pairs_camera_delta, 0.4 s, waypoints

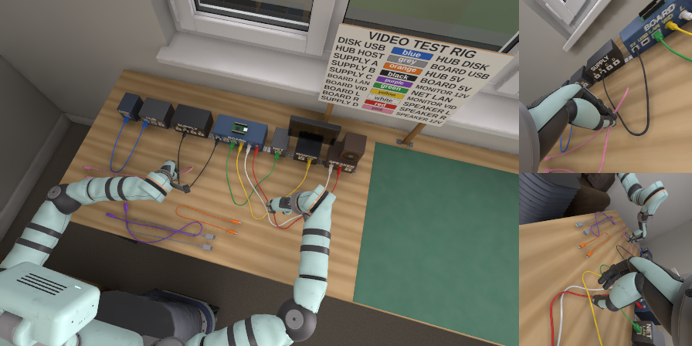R 65 122 952, 3 32 95, -97 -22 10, 20, tips 13 23 104, 20 56 105, 6 56 106. L -292 11 1034, 2 35 94, 15 93 -35, 0, tips 11 -33 105, 19 -36 103, 5 -42 106. Base. Camera 1792, -1 -38 -93

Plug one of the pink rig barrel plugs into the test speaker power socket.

R: position x=+0 y=+0 z=+0 rotation rx=+0.0 ry=+0.1 rz=+0.0 grip=+1 thumb thumb_x=+0 thumb_y=-1 thumb_z=+0 index index_x=+0 index_y=+0 index_z=+0 middle middle_x=+0 middle_y=+1 middle_z=+0 | L: position x=-9 y=-19 z=-60 rotation rx=+6.5 ry=+2.8 rz=+3.2 grip=+1 thumb thumb_x=+3 thumb_y=-14 thumb_z=-5 index index_x=+0 index_y=+0 index_z=+1 middle middle_x=+0 middle_y=+7 middle_z=-4 | base forward=+0 left=+0 turn_left=+0.0
